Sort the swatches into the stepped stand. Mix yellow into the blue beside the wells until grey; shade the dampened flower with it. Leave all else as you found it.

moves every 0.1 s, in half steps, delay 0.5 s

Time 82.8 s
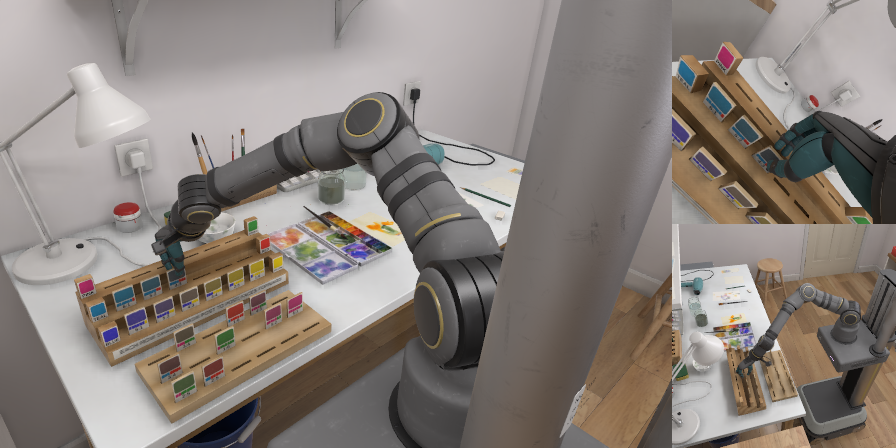C530 R425634439499600504429496570018t513524604i517555606m504555605e514554401

R526540380496504499500
R526542380496506499500e485486484
R525542381e481494488
R523540389497504500500e477500493
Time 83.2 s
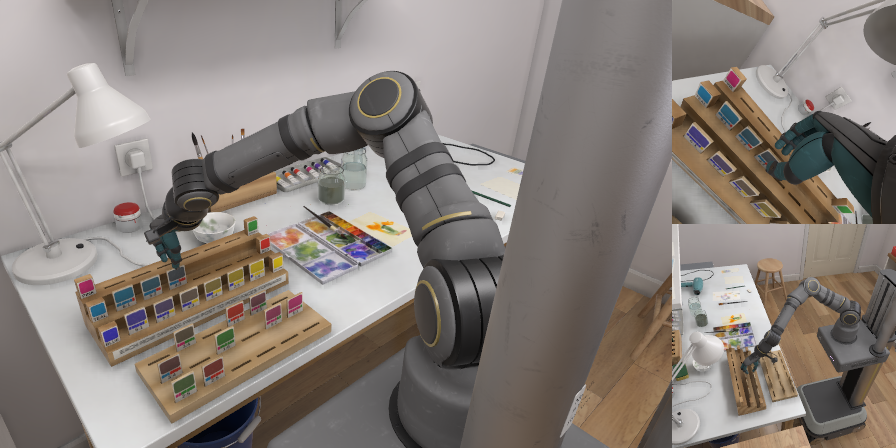C530 R427625430499600504430497571020t513523604i517555606m504556605e517546398

R521536400497504500500e476504494
R518528421
R512518446
R509510470499502499500
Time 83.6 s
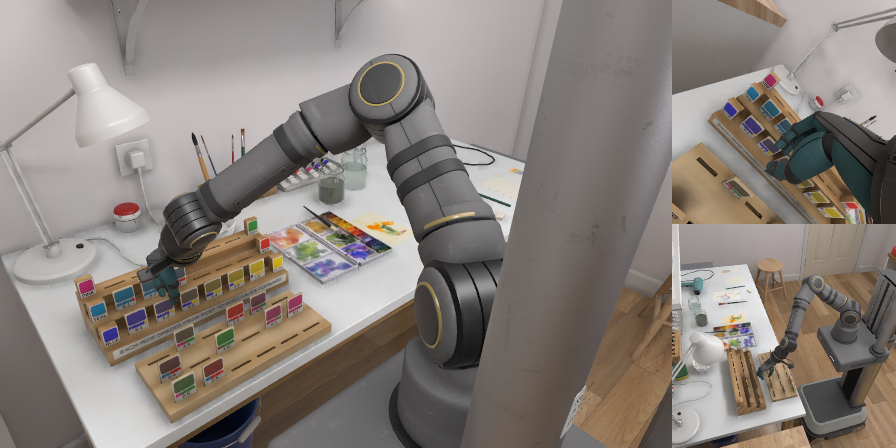C530 R431631411500600502432498573020t513523604i517555606m504556605e516541394

R504504487
hold
R500500500
hold
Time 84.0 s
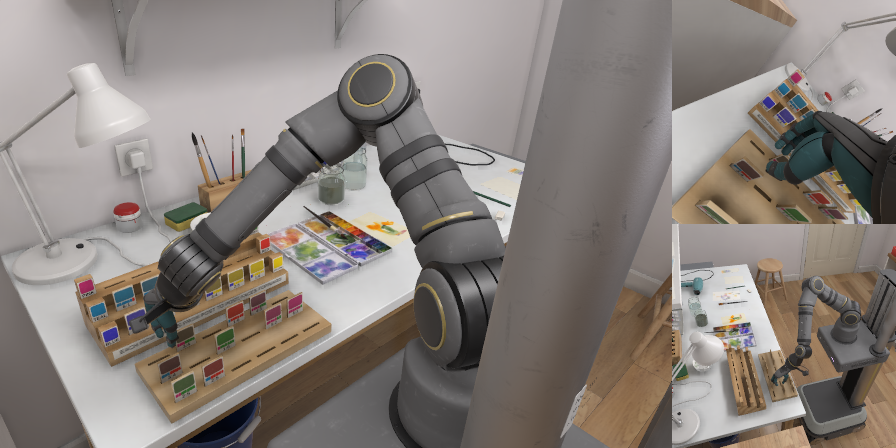C530 R434637394500600501434499575020t513523604i517555606m504556605e513541393

hold
hold
R500516503t500504500i500493499m500495500
R499532504
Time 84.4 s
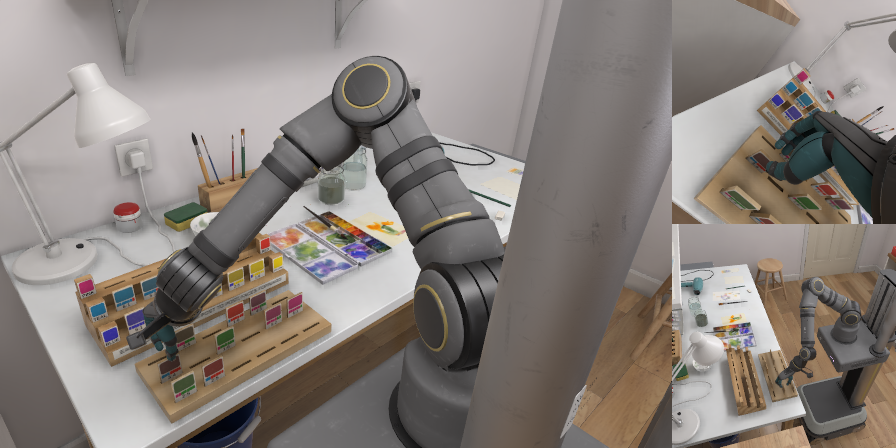C530 R435639390500600501434500575020t513523604i517555606m504556605e511541393

R499540504499500501500t500504501i500494500m500495500
R500534503t500504500i500495500m500495500
R501522501t500504500i500495500m500495500
Rt500505500i500494500m500494500
Rt500505500m500494500
Ri500498500
